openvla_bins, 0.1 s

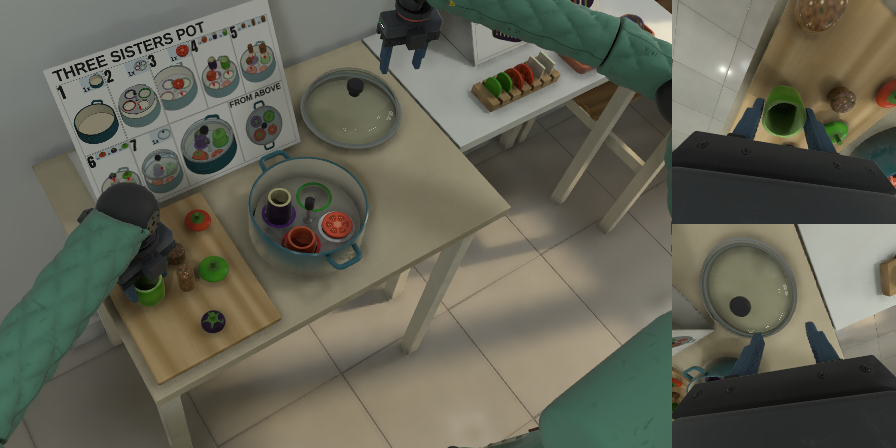R 128 -317 1374, -10 55 83, 95 -20 24, 58. L -318 98 1163, -10 55 83, 62 -62 48, 54. Base. Camera 1917, 10 -55 -83

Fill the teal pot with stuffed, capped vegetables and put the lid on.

128 128 128 128 128 128 135 132 119 119 127 129 130 122 128 128 128
